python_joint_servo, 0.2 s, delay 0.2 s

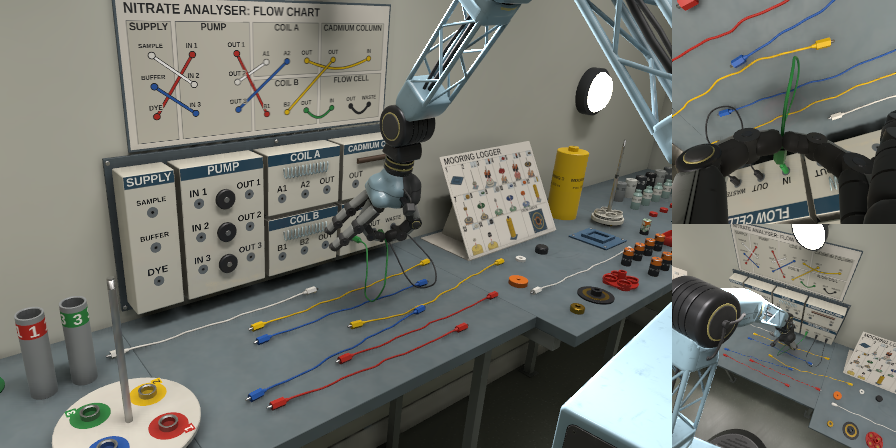R joints 12 37 -1 105 -3 25 -68, 756 -164 173, 22 -8 -97, 52 86 4, 0, tips 0 -14 159, 30 117 164, 0 7 161, -30 116 164. Torso joints 521. Base. Camera 13 701 652, 67 -65 -37, -68 -73 3
arm.servo_j([0.209, 0.638, -0.015, 1.834, -0.055, 0.440, -1.195])
arm.gripper.move(0.000)
arm.move_thumb(0.000, -0.014, 0.159)
arm.move_index(0.030, 0.117, 0.164)
arm.move_middle(0.000, 0.007, 0.161)
arm.move_ring(-0.030, 0.116, 0.164)
torso.move(0.521)
base.move(0.000, 0.000, 0.000)

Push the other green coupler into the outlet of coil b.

arm.servo_j([0.310, 0.817, 0.146, 1.655, -0.186, 0.379, -1.517])
arm.move_thumb(0.000, -0.009, 0.156)
arm.move_index(0.030, 0.120, 0.161)
arm.move_middle(0.000, 0.001, 0.157)
arm.move_ring(-0.030, 0.117, 0.163)
base.move(0.000, 0.000, 0.001)
